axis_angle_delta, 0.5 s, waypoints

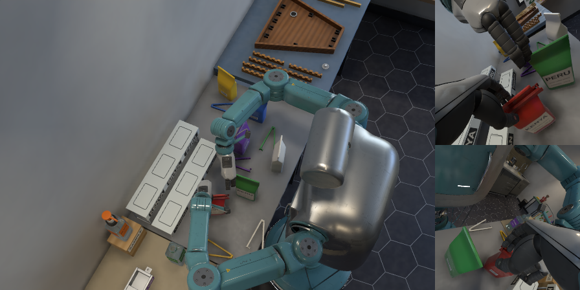R 387 53 214, 1 0 -100, -46 89 -1, 27, tips 16 26 125, 21 68 126, 4 68 125. L 443 137 157, -1 -1 -100, -51 86 0, 26, tips 15 -26 124, 21 -67 126, 4 -67 125. Base. Camera 98 562 1641, 25 -38 -89, -90 -43 -6

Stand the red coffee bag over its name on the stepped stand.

right position: 0.0 -2.3 -0.1; rotation: -0.68 0.72 0.16 0.3; thumb: 0.0 0.0 0.0; index: 0.0 0.0 0.0; middle: 0.0 -0.1 0.0
left position: -1.2 -0.6 -0.1; rotation: 0.16 -0.09 -0.98 2.9; gripper: 2.6; thumb: 0.0 0.0 0.0; index: 0.0 0.0 0.0; middle: 0.0 0.0 0.0
base: 0.0 0.0 0.0
